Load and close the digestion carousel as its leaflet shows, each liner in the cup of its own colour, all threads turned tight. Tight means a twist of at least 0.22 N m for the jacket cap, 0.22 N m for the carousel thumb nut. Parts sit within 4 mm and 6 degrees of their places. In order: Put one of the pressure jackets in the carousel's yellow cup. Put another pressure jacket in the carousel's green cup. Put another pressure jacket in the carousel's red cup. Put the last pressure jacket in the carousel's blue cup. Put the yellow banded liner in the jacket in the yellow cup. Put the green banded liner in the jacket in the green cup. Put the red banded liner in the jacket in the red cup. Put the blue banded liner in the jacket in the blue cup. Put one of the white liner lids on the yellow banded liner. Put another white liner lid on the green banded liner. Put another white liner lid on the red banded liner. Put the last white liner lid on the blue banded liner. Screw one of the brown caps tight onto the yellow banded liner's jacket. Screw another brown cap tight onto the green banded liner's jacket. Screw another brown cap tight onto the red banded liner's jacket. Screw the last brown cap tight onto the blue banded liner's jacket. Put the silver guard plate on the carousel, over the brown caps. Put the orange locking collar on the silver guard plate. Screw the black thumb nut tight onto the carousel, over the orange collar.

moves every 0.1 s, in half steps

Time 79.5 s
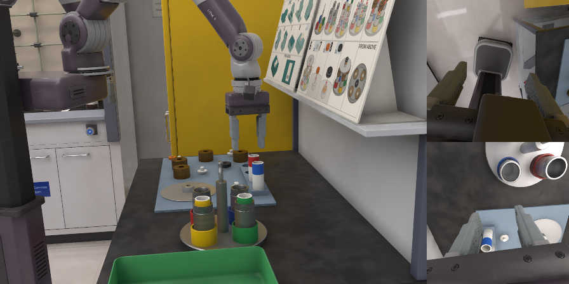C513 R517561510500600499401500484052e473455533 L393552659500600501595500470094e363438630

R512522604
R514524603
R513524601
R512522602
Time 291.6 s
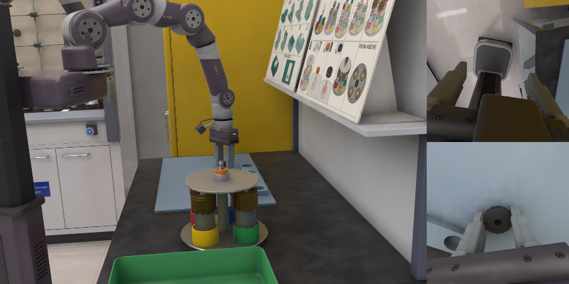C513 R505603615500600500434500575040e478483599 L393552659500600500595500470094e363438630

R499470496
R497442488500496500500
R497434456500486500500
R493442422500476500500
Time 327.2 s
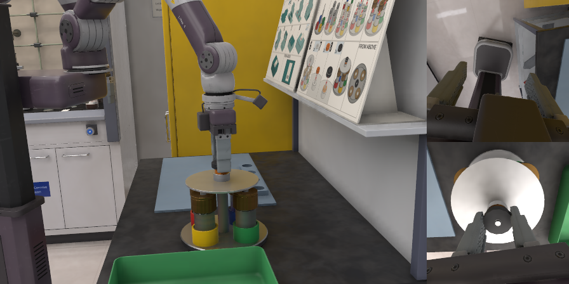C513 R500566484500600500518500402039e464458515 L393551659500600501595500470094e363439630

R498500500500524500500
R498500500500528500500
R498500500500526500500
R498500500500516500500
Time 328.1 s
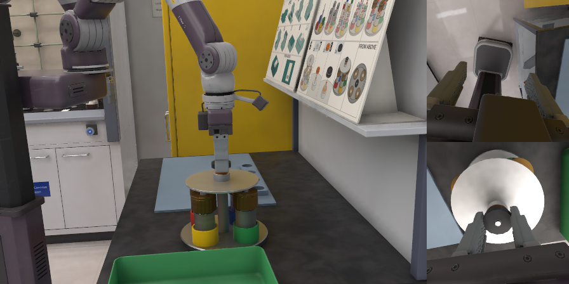C513 R500566484500600500500500400039e464458515 L393552659500600501595500470094e363439630

hold
hold
R498482500
R498456500
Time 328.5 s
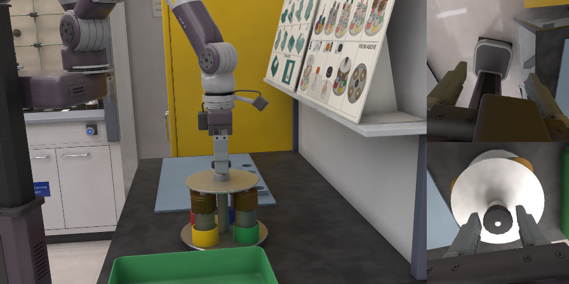C513 R500565484500600500498500400055e464457515 L393551659500600501595500470094e363439630

R493434514500498500539
R483422536500494500500
R471432564500488500500
R461456586500484502500
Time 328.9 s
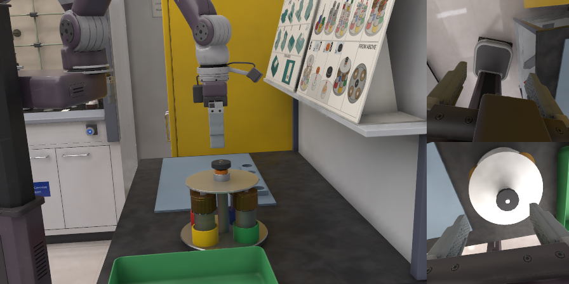C513 R497550491501600499503499400094e459444522 L393551659500600501595500470094e363439630

R456474599502482502500
R454480602502480502500
R454482602502480502500
R454482602502480500500
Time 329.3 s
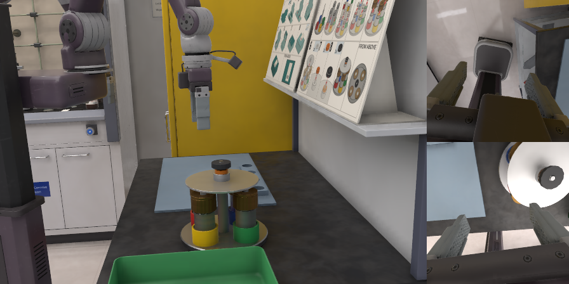C513 R488546513500600499517499401094e452433535 L393552659500600501595500470094e363439629

R458482591502482500500
R465486575502486502500
R476490548502492502500
R488496521502496502500
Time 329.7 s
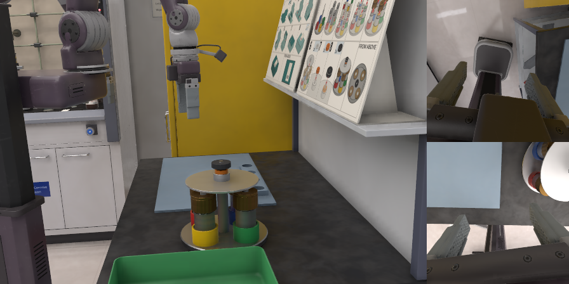C513 R481543529500600499527499404094e447427544 L393552659500600501595500470094e363439629

hold
hold
hold
hold
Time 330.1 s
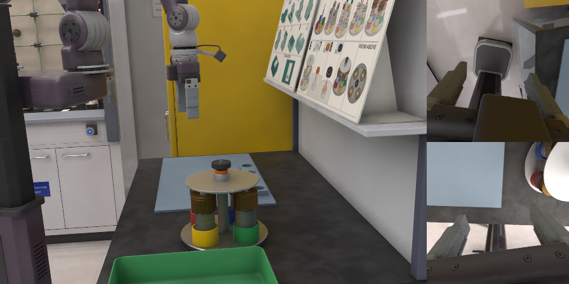C513 R481543529500600500527500404094e447427544 L393552659500600501595500470094e363439629

hold
hold
hold
hold
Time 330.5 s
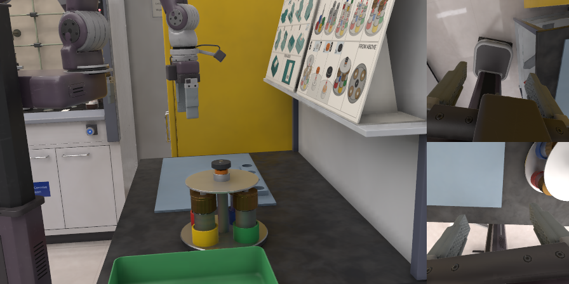C513 R481543529500600500527500404094e447427544 L393552659500600501595500470094e363439629

hold
hold
hold
hold
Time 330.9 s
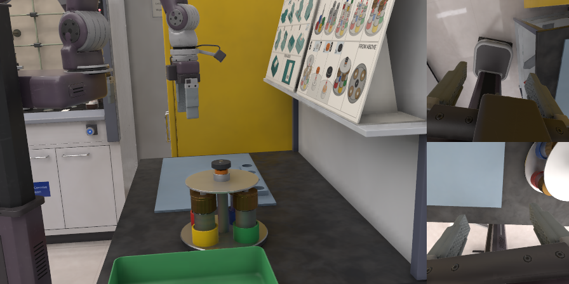C513 R481543529500600500527500404094e447427544 L393552659500600501595500470094e363439629

done
